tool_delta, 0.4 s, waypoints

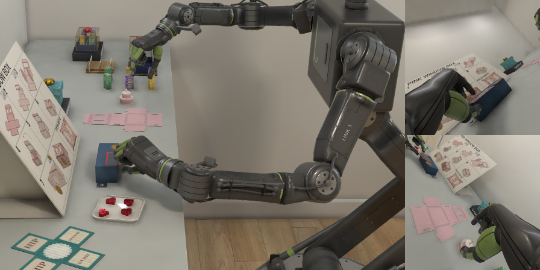R -156 655 1910, -24 95 -21, -70 -32 -64, 34, tips 15 13 125, 15 80 125, 6 44 74, -10 40 66, -22 39 60. L -159 703 1415, -66 57 49, 46 82 -34, 12, tips 15 -28 124, 15 -65 125, 6 -44 74, -10 -40 66, -22 -39 59. Base. Camera 1576, 1 41 91, 100 -4 0

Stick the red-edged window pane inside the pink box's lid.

R500500500500500500499t500500500i500500500m500500500r500500500l500500501 L500500501500500500489t500493500i501508500m500500500r500500500l501499500 B500500500
